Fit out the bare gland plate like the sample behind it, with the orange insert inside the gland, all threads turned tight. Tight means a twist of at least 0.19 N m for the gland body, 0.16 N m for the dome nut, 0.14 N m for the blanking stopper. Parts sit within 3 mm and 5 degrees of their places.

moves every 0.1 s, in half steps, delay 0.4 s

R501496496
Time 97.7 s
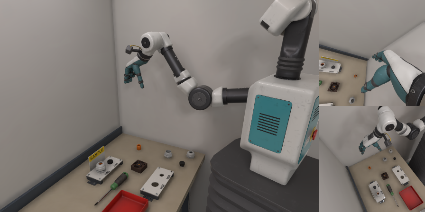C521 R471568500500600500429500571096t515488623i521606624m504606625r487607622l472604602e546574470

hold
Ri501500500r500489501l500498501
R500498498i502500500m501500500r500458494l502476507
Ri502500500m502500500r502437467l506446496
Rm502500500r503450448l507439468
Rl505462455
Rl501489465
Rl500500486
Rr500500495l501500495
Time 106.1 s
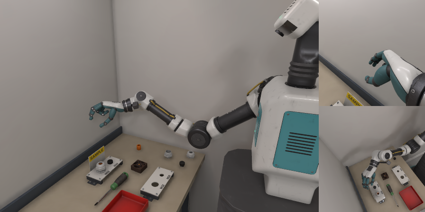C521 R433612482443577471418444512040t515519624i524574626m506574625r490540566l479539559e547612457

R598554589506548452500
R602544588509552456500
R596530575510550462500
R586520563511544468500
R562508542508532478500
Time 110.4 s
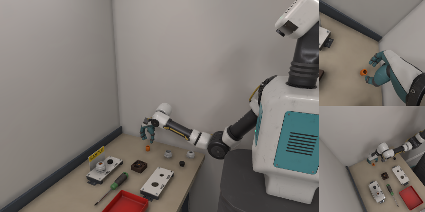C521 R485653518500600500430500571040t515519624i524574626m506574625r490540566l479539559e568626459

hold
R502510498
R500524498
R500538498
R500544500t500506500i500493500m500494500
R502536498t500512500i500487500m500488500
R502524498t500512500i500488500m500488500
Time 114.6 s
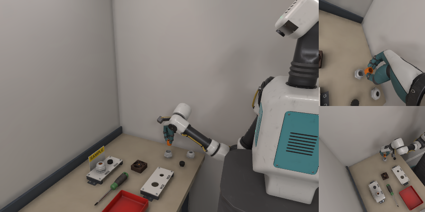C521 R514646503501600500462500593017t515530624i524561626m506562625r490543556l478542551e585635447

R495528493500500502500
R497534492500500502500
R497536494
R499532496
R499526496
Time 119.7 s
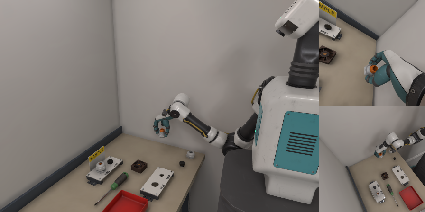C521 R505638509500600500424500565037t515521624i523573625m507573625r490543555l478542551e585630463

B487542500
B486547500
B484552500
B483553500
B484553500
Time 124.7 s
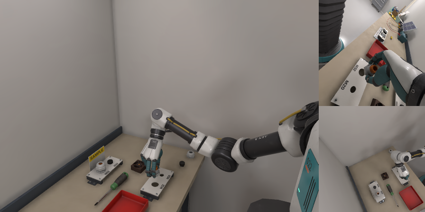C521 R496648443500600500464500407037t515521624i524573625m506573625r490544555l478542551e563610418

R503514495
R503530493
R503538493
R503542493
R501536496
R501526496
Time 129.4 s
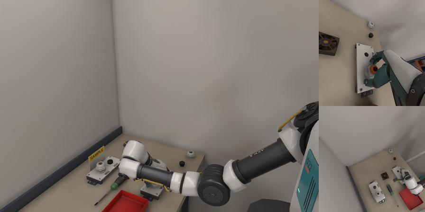C521 R497662443500600499574500567059t515510624i524583625m507584625r490541563l478540558e549621383

R500496500502392500500
R500496498500390500500
R499496496500388500500
R499496496500390502500l500499501
R500498498500390502500
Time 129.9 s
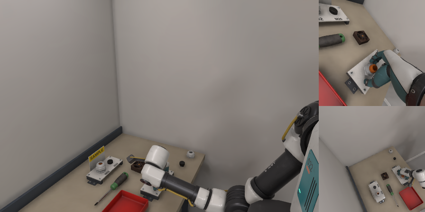C521 R497662443500600500488500599059t515510624i524583625m507584625r490541566l479540559e570633380

R500498498498390500500
R500496498498390500500
R500496498498390500500
R500496498498390500500
R500496498498390498500
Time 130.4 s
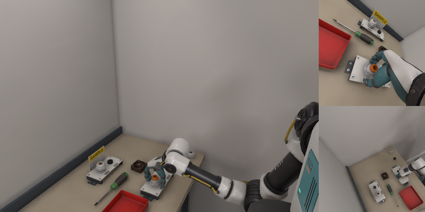C521 R497662443500600501412500547059t515510624i524583625m507584625r490541566l479539560e588632397

R500496500498390498500
R500496500498390500500
R500494498498388500500
R499494496498396500500t500506500i500494500m500494500
R501494496498432500500t500512500i500488500m500488500
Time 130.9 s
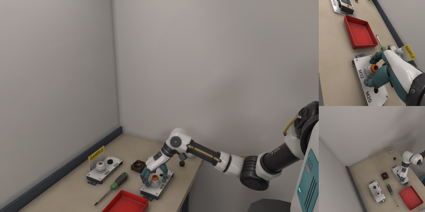C521 R497662442500600501411501455059t515510624i524583625m507584625r490541566l479539560e582622414

Rt500512500i500488500m500488500
R506496497502500498500t500510500i500495500m500495500
Rt500499500
R502496498500506500500t501505498i499497499m500496498l500501499
R502496498500512500500t502512497i499494498m500492497r500500497l501500497
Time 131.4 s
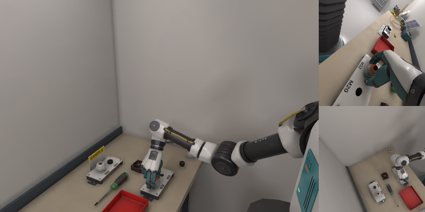C521 R497662442499600499468499405043t515517625i524575625m507575626r490541566l479539560e561612416

R502496500502546500500t503518496i499492498m500490497l501500497
R502496500502582500500l501500497
R504496497500604500500i499492499r500500497l501500497
R504496497500610500500t502516497
R502496498500612500500i499491499r499500497l500500498
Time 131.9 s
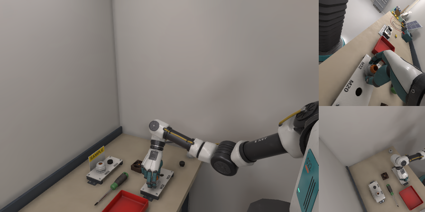C521 R497662442500600500461500408039t514519624i524572625m506574625r490541564l479539558e565614416

R501496496500610502500m499490497r499500497l500500498
R501496496500610502500
R502496498502610500500r500501497l500501498
R502496498502610500500
R502496498502612500500
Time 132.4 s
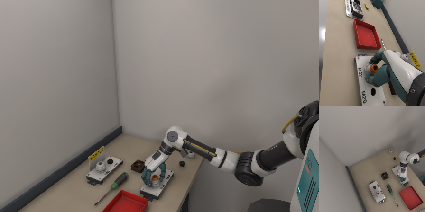C521 R497662443501600500404501473038t515520624i524572625m507574625r490540560l479539554e588626410

R502496498502610500500
R502496498502612498500m500491498r500501499l500501499
R500496498502610498500
R500496498502610498500
R500496498502610498500t500513497i499492498m501494498r500501499l500501500
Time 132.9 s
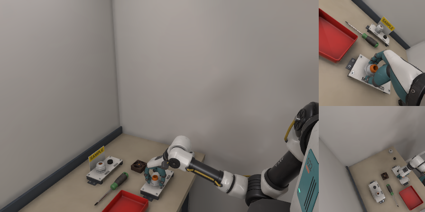C521 R497662442499600499422500563038t515520624i524572625m506573625r490541557l479540552e582634388

R500496498500610498500t501516497m501493498
R502496498500608500500t500511499i499494499m500495499
R502496498500608500500t501513498
R502496498500610500500t502512498i499495499
R502496498500602500500t501509499i499496499m500496499
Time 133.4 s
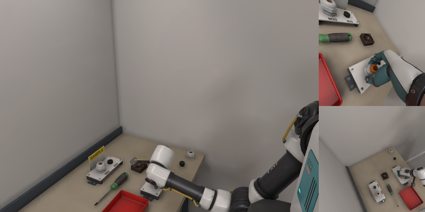C521 R497662442500600500507500600038t515519624i524571625m506572625r490542556l478541551e562629379

R502494498500566500500t500503500i500499500m500499500
Rt500499500i500501500m500501500
R502496498t501497500i500503500m500503500
R502496498500498500500t501495500i500505500m500505500
Rt501491500i500511500m500510500r500500503l500498504
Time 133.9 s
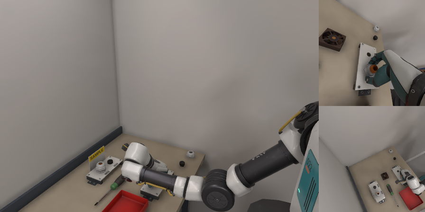C521 R497662442500600500583500556039t514518624i524572625m506572625r490543556l478542551e544615386

Rt501493500i500509500r500499503l500499503
Rt500497500r500498507l501498505
Rt500501500r500499503l501500503
R502496498500494500500l500500503
R502498498500458500500r500500502l500500502
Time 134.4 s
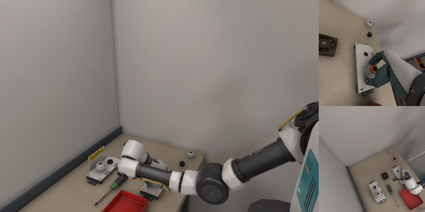C521 R497662442500600500585500552055t515510625i524580625m506581626r490543557l478541553e543615387

R501498496500418500500i499500500
R501498496502396500500l500500501
R502496498502390502500r500500502l500500501
R502496498500390502500
R502496498500392500500r500500502
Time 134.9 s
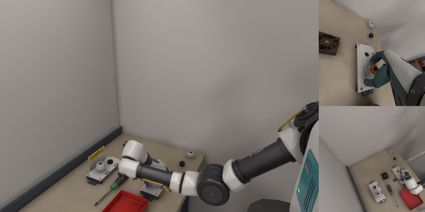C521 R497662443500600499574500567059t515510625i524583625m506584625r490541563l478540558e549621383

R502498498502392500500r500499501
R502498498502390500500r500499501l501499501
R502496498500390500500
R500496498500390500500
R500498498498390500500
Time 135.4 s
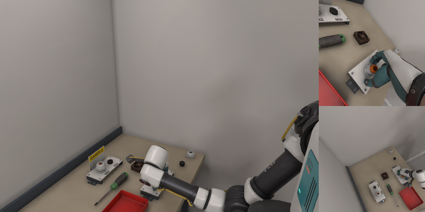C521 R497662442500600499488501599059t515510625i523583625m506584626r490541565l478540559e570633379

R500498498498392500500
R502496498498392500500
R502496498498392500500
R500496498498390500500
R500496498498390500500
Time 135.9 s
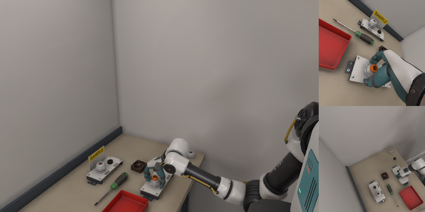C521 R497662442501600501412500547059t515510625i523583625m506584626r490540566l479539560e587632397

R500496500498390500500
R500496500498390498500
R500496498498390498500
R501496496498398498500t500506500i500494500m500494500
R501496496498434500500t500512500i500488500m500488500
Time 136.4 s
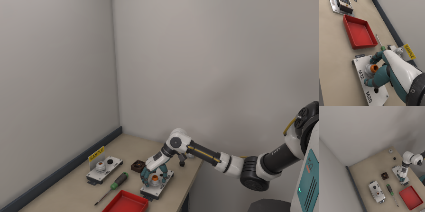C521 R497662442500600501410501456059t515510625i523583625m506584626r490540566l479539560e582622414

Ri500488500m500488500
R504496497500498500500t500510500i500494500m500495500
R504496497500506500500t500499500i500499500m500498500
Rt501505499i500496499m500498499r500500499l500500499
R502496498502512500500t502512498i499493499m500494498r500500497l500500497
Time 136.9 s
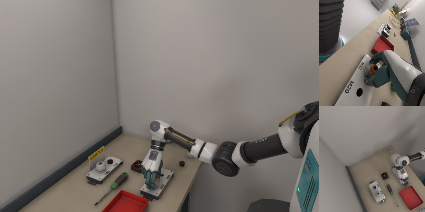C521 R497662442500600499466499406043t515517625i523576625m506575626r490540566l479539560e562612415

R502496500502546500500t502517496i499491498m500492497l501500497
R502496500502582500500i499491498r500500497
R504496499500604500500t502517496i499489498m500491498r500500497l501501497
R502496498500610500500i499488498
R502496498500610502500r500500497l500500498
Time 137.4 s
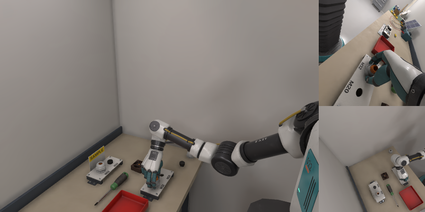C521 R497662442500600500459500409039t515519625i524574625m506572625r490540564l479539558e566615416

R502496498500608502500m500490497r500500497l500500498
R502496498502610500500
R502496498502610500500
R502496498502610500500r499501498l500501499
R502496498502610500500
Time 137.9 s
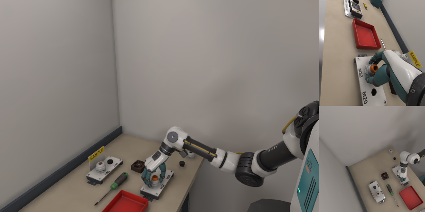C521 R497662442500600499403500474038t514521624i524574625m506572625r491540560l479539554e588626410

R502496498502610498500
R502496498502610498500r500501499l500501499
R504496497502610498500
R504496497502610498500
R501496496500608498500r500502499
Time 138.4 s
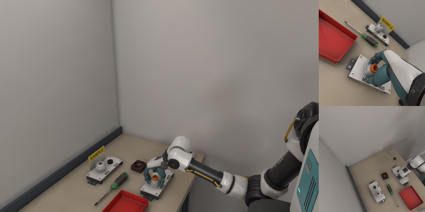C521 R497662442499600499423500564038t515521624i524574625m506572625r490540557l479540552e582634388

R501496496500608498500
R501496496500610498500t502515497i498490498m499492498
R501498496500610498500t502516497i498489498m499491498
R501498496500608500500t502517497
R501496496500600500500t502513498i498492499m500493498
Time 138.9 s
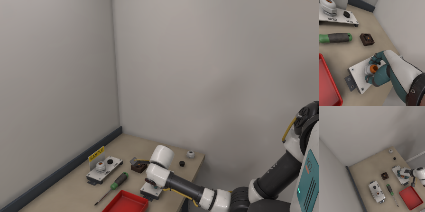C521 R497662442499600500507500600038t516520624i525574625m507571625r490542556l478541551e562630379

R502496498500564500500t501504499i500497499m500498499
Rt500499500i500501500m500501500
Rt501497500i500503500m500503500
R501496496t501495500i500505500m500505500
Rt500490500i500510500m500512500r500500503l500499501
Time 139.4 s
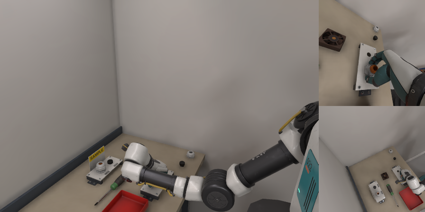C521 R497662442500600500583500556038t515520624i524574626m506571625r490543556l478541551e544615386

Rt500493500i500507500m500510500r500499504l500498505
Ri499503500m500506500r500498507l500499504
R502496498500496500500m500502500r500499504l500499503
R502498498500462500500r499501503l501500502
R502498498500422500500r500500502
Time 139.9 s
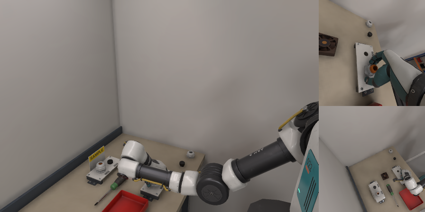C521 R497662442500600500585500552055t515512624i524582626m506580625r490543557l478541552e543615386

R502498498500398500500r500500502l500500502
R502498498500392500500l500500502
R502498498500390500500r500499501
R502498498500390502500m501500500r500499501l501500501
R502498500500390502500r500499501l501500501
